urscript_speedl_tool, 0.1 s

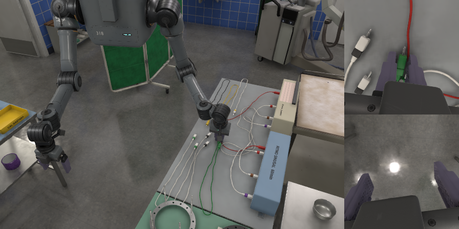R -523 895 725, 0 100 0, -98 0 19, 94. L 212 978 961, 7 98 21, 94 0 -35, 18. Base. Camera 996, -2 65 76, 100 3 0

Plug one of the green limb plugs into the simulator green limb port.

speedl(in_tool([0.000, 0.000, 0.000, 0.00, 0.00, 0.00]), a=5) # right
rq_move(0) # right
speedl(in_tool([-0.056, 0.006, -0.012, 0.00, 0.00, 0.00]), a=5) # left
rq_move(206) # left
set_base([0.000, 0.000, 0.00])
